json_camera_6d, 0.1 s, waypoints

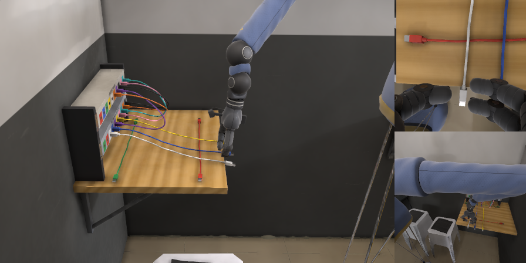R 97 76 1260, -17 91 37, 4 -37 93, 23, tips 0 -23 159, 15 22 160, -15 22 160. Base. Camera 1557, 1 -88 -47
{"arm": {"position": [0.097, 0.076, 1.260], "rotation": [-0.984, -0.173, -0.031, 0.035, -0.370, 0.928], "gripper": 0.023, "thumb": [0.000, -0.023, 0.159], "index": [0.015, 0.022, 0.160], "middle": [-0.015, 0.022, 0.160]}, "base": [0.000, 0.000, 0.000]}

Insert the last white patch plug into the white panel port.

{"arm": {"position": [0.097, 0.090, 1.268], "rotation": [-0.984, -0.174, -0.031, 0.035, -0.364, 0.931], "gripper": 0.023, "thumb": [0.000, -0.024, 0.159], "index": [0.015, 0.023, 0.160], "middle": [-0.015, 0.022, 0.160]}, "base": [0.000, 0.000, 0.000]}
